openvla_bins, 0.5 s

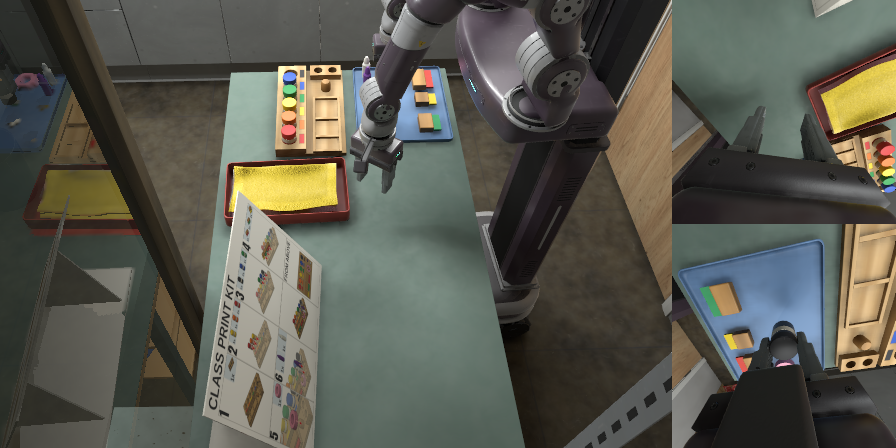R 137 -372 1509, -1 58 81, -100 3 -3, 36. L 81 -94 1238, 1 58 81, -84 -44 33, 50. Base. Camera 1120, 0 -58 -81

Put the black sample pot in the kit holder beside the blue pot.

72 96 137 128 128 128 89 128 128 128 128 128 128 137 128 128 128
